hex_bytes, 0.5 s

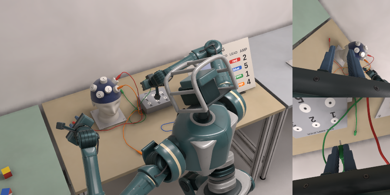R -45 1219 1492, -37 73 57, -86 -4 -51, 11. L -318 983 992, -39 42 82, 58 -58 57, 27. Base. Camera 2116, -2 66 75, 100 3 0

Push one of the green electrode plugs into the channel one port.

9327FC94583B7BF7A6FFC800800800800800800C0F800800800
